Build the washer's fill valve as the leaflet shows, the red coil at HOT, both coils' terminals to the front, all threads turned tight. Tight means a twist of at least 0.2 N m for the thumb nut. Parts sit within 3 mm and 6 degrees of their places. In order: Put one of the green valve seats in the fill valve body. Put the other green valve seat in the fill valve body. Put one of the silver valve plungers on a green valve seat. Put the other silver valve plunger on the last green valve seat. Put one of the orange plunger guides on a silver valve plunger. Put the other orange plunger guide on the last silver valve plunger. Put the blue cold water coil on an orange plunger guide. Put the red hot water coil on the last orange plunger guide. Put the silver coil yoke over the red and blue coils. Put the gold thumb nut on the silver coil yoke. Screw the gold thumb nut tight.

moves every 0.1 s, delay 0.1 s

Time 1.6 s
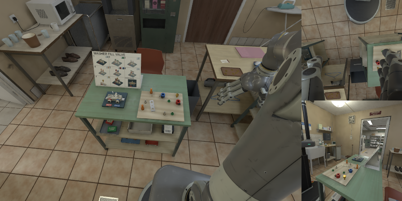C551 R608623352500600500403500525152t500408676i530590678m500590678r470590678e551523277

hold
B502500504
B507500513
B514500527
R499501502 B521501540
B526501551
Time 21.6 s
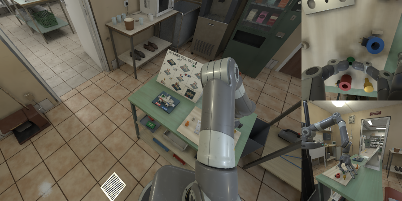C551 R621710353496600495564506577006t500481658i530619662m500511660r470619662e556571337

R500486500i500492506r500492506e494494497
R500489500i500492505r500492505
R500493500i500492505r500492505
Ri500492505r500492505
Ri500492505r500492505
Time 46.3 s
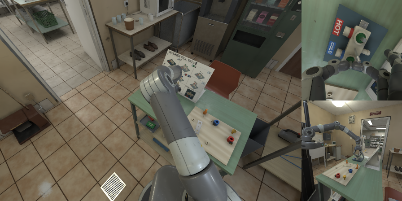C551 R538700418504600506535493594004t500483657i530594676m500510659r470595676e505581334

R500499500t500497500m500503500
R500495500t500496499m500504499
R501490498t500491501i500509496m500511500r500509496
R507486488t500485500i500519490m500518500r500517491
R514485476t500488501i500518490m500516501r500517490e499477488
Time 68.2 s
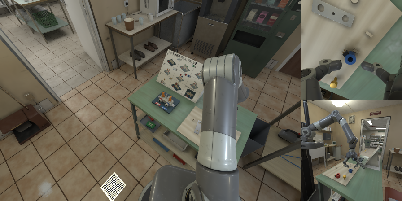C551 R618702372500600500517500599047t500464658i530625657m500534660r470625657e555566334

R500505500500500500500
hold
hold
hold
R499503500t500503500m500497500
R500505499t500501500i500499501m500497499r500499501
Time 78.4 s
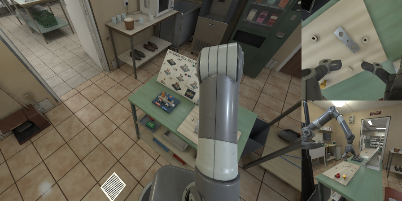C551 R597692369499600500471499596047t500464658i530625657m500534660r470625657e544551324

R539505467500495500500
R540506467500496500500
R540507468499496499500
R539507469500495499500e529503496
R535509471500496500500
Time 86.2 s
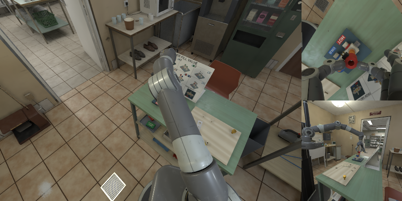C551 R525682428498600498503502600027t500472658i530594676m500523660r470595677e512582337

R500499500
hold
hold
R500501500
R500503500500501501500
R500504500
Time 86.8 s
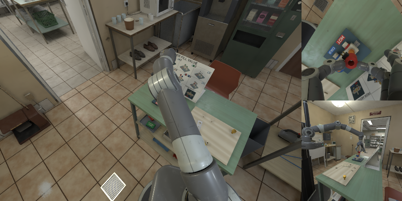C551 R525682429498600499504501600027t500472658i530594676m500523660r470595677e512582337

R501505500
R500507500
R500509500
R500511500
R500512499
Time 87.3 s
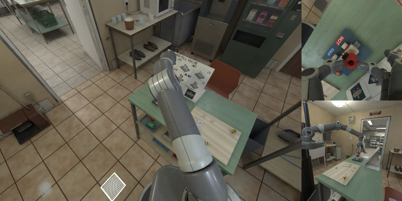C551 R525686429498600499504501600027t500472658i530594676m500523660r470595677e512583337

R500512499
R500511500
R500509500
R501507500
R501504500
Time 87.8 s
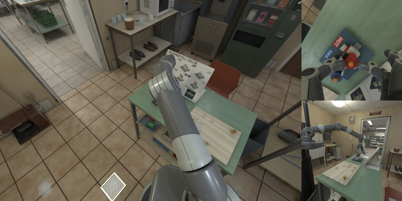C551 R525692429498600499504501600027t500472658i530594676m500523660r470595677e512586338

hold
R500500500
hold
Rt500505498m500492497
Rt500502499m500497499
Rt500499500m500501500
Rt500497500m500502500
R500498500t500496500m500504500
R500494500t500492500i500509496m500509500r500509496
R501489498500499500500t500495500i500519490r500517491
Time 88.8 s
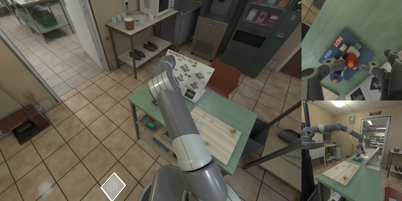C551 R525692429498600499504501600033t500470658i530594676m500525660r470595676e512587339

R507481493500497500500i500518490r500518489
R513476486500493500500i500516490r500514490e499475490
R523479475500488500500i500513491r500512491e501468486
R530486466500484500500i500511492r500511491
R535493462500482499500i500507494r500508493
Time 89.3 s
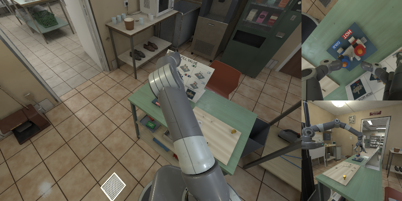C551 R532683420498600499490500600044t500465658i530620661m500532660r470618663e513576334

R537497462499481499500r500505496
R536500461499481499500
R535501461499481499500i500503497
R536502461499481499500i500504496e518477488
R536504462500481500500e519480489
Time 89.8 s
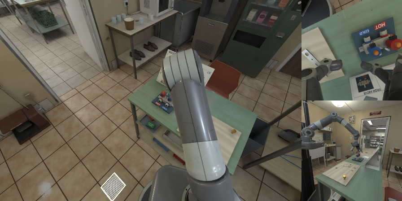C551 R552682399499600499455500589044t500465658i530621660m500532660r470625657e521557325

R535507462500481500500
R536509462499482499500i500503497
R535511463500482499500
R534514464500482500500
R533519465500483500500
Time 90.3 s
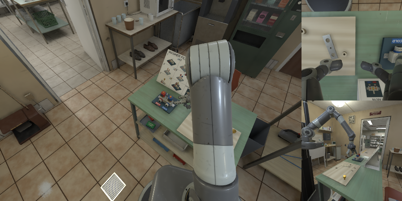C551 R571687378500600500426500567044t500465658i530621660m500532660r470625657e535547320

R530525467500485500500i500503497
R523531475500488499500
R516534483500492499500e519514513
R509532490500495500500i500503497e514516515
R504526495e511515513
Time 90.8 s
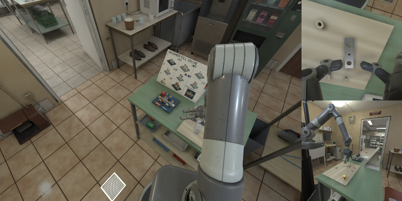C551 R584703365500600500412500548044t500465658i530619662m500532660r470625657e550549322

R501518498i500503497e507511509
R500511499i500503497
R500505500i500503497
Ri500503497
R500500500
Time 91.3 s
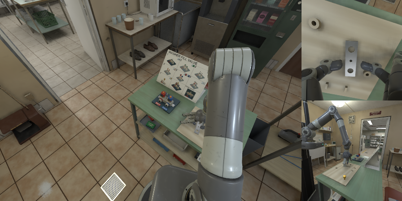C551 R585710364500600500412500547044t500465658i530616664m500532660r470625657e553555327

Ri500505496
Ri500506495
R500502500
R500504499i500505496
R500506499i500505496
R500507500i500505496
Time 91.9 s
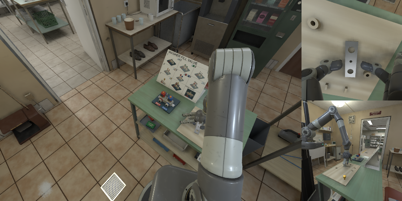C551 R585711364500600500412500547044t500465658i530619662m500532660r470625657e554556327

R500506500i500503497
R500503500
R500501500
hold
hold
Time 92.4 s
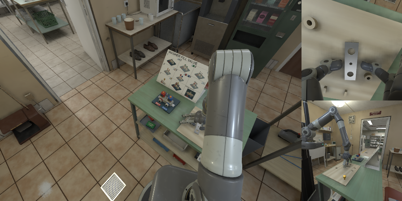C551 R585714364500600500412500547044t500465658i530624657m500532660r470625657e555557328

Rt500506500m500496500
Rt500507500m500495500
Rm500495500
Rt500504500m500495500
Rt500503500m500495500
Rm500495500
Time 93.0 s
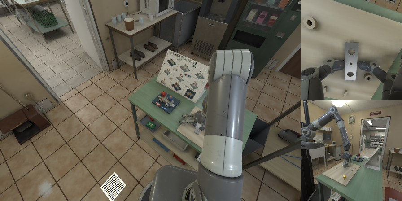C551 R585714364500600500412500547031t500472658i530624657m500526660r470625657e555557328

Rt500503500m500495500
Rt500498499m500495500
Rt500499500m500499500
Rt500501498i500499501m500497498r500499501
Rt500503499i500494505m500496498r500496503
R501498500t500504499i500493506m500495498r500495505
R501496500i500492506r500495505
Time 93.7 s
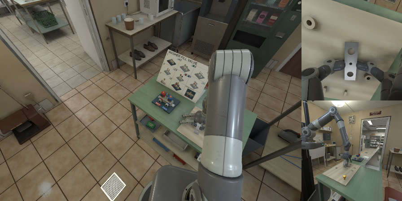C551 R585714364500600500412500547025t500472657i530623658m500521659r470623658e555557328

R500494500t500504499i500492506r500492506
R500492499t500505498i500492506m500494498
R500491499i500492505m500493497r500495503
R500491500t500506498i500492505m500492497r500501500
R500492501i500492505m500491496r500502498
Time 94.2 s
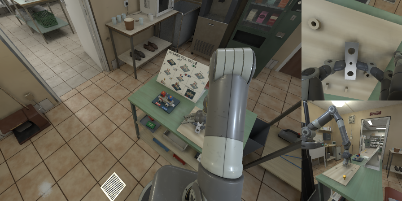C551 R585710363500600500412500547024t500473658i530611668m500521660r470609670e554555326

R500494500t500507497i500492505m500490496r500501499
Ri500492505r500497502
R500498500i500494503r500492505
R500499500m500490495r500493504
hold
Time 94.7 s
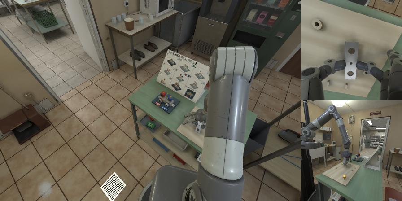C551 R585708364500600500412500547024t500474659i530599675m500521661r470608670e553553325

R500499500500499500500i500497501r500497501
R499496502r500496502
R497492504500498500500
R492489508500494500500r500495502
R487487513500491500500
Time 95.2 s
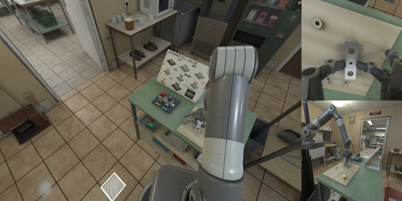C551 R584706364500600500411500546024t500474659i530595676m500521661r470600674e552552324

R483486518500488500500
R479485523500485500500r500498501
R476485527500483500500
R474485528500482500500e485501500
R473485529500481500500e486502501
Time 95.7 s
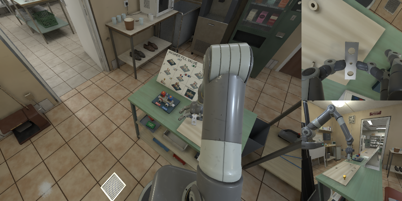C551 R574698375500600500402500522024t500474659i530595676m500521661r470595676e546550323

R473485529500480500500e490502502
R473486529500481501500e492503503
R473487529500481501500
R473487530500481500500
R473487529500481500500
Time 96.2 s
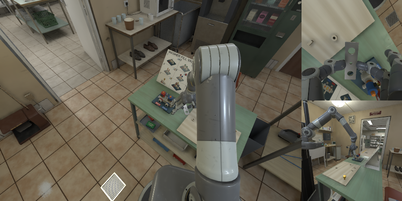C551 R559690391499600500401499485024t500474659i530595676m500521661r470595676e541551324

R474488529500481501500
R474488529501481501500
R474489529501481500500
R474489528500481500500
R475491527500482501500
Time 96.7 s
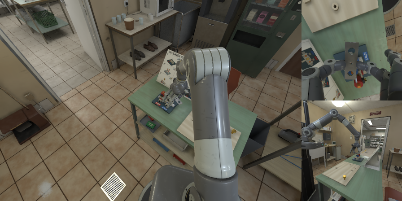C551 R545684407499600499413499450024t500474659i530595676m500521661r470595676e538556328

R478494524500485501500e493515510
R481497521501487500500
R483500518501488500500
R489505513500491500500
R493510508500495501500
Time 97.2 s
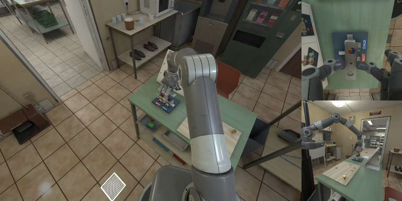C551 R533681420499600499431498427024t500474659i530595676m500521661r470595676e535565334

R497510504
R499507501
R500503500501500500500
hold
hold
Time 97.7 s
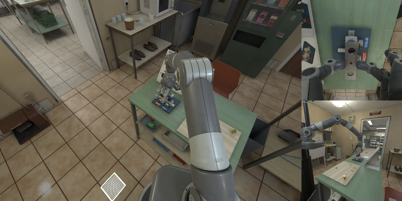C551 R531686422498600499435498424024t500474659i530595676m500521661r470595676e535569336

R501501499
R501502499
R501504499
R500506499
R500508499
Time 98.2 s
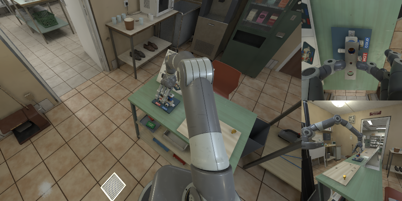C551 R531687422498600499435498424024t500474659i530595676m500521661r470595676e535569336

R500510500
R500510500
R500508500
R500504500
hold
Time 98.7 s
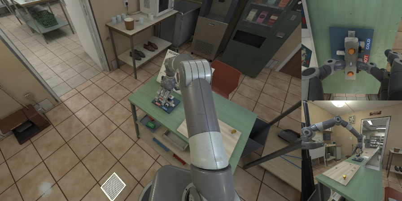C551 R531692422498600499435498424024t500474659i530595676m500521661r470595676e535572338

hold
Rt500503499m500494498
Rt500500501m500499500
R500500500t500498500m500502500
R500499500t500497500m500503500
R500495500t500495500m500505500
R502490498t500490501i500513493m500512500r500514493
R512489492500503500500t500492500i500520489r500519489
R524489485500505500500i500520488r500519489
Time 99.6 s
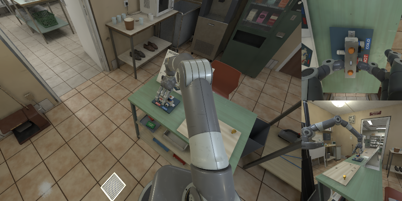C551 R531690422498600499435498424034t500469659i530597675m500526661r470597675e535571337

R535492479500507500500t500498499i500516489m500503499r500515489
R541495475500509500500i500511491r500512491e514479487
R543497473500510500500r500506495e514481487
R544498473499510500500i500504496e516483488
R544499473499510500500r500504496
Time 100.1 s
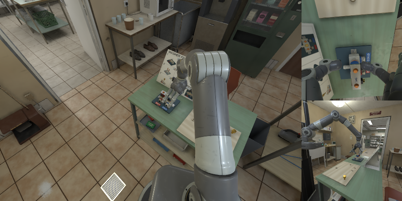C551 R550686410498600500425499434047t500464658i530622659m500533660r470620661e542559330

R544500473500509500500i500502499r500503497
R543500472500509499500
R543500473499510499500r500505496
R544501473499510500500
R544501473500509500500r500503497e516493491
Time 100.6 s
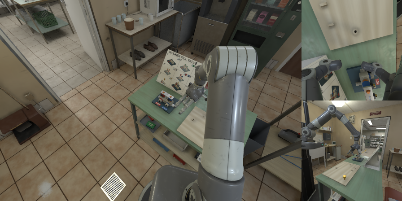C551 R574686395499600500414499450047t500464658i530625657m500533660r470622660e553552324

R544501473500509500500
R542501473500510499500
R543503473499510499500
R544503473499509500500
R544503473500509500500
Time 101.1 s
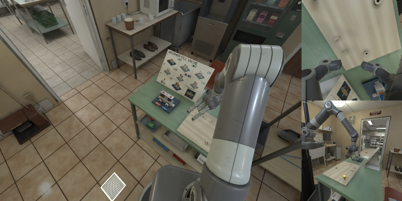C551 R598687380499600500406499466047t500464658i530625657m500533660r470625657e563549319

R543503473500510499500e518500494
R543505473500510499500e517502496
R543507473500510500500
R543509473500509500500e529505491
R542510474500509499500e529507491
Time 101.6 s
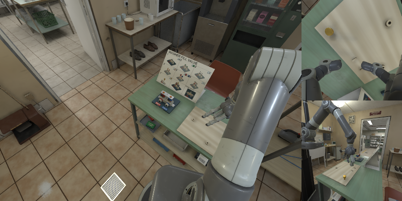C551 R622690365499600500401499484047t500464658i530625657m500533660r470625657e575550316

R537513477500508499500
R531517481500507500500
R521520487500505500500
R513520492500503499500e518511499
R505516496
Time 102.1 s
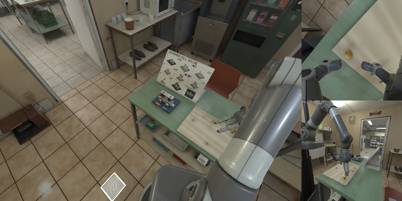C551 R640698354499600500400499498047t500464658i530625657m500533660r470625657e588555313

R501511499
hold
hold
hold
hold
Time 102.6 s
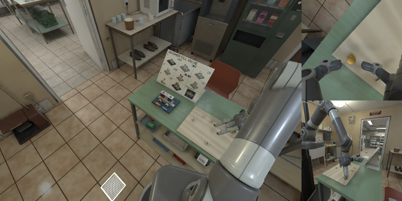C551 R642703353500600500400500499047t500464658i530625657m500533660r470625657e592558313

R500505499t500503500m500496500
R499509498t500504500
R499512498
R500512499m500500501
R500509500t500503499i500498501m500497499r500498502
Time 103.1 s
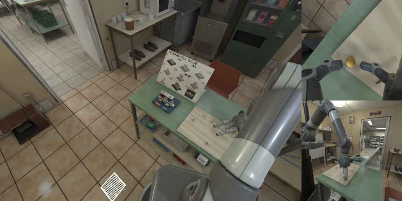C551 R642707352500600500400500499040t500466658i530625657m500530660r470625657e593560314

R500506500t500501500i500500499m500499500r500500501
Rt500501500i500501499
R500501500
hold
Rr500501499
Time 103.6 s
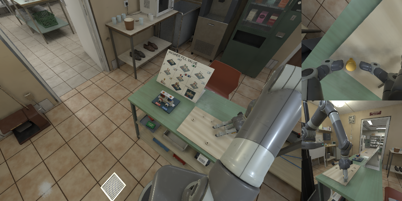C551 R642710352500600500400500499038t500468658i530625656m500529660r470624658e594562315

Rt500504500m500496500
Rt500505500m500495500
Rt500505500
Rt500504500m500495500
Rt500503500m500495500
Rm500495500
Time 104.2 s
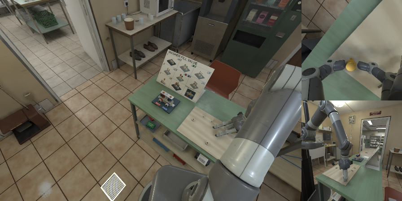C551 R642710352500600500400500499027t500473658i530625656m500523660r470623659e594562315

Rt500503499m500495500
Rt500499499m500499500
Rt500501498i500497502m500497498r500500499
Rt500504497i500493506m500493496r500497503
Rt500506497i500493506m500491495r500493506
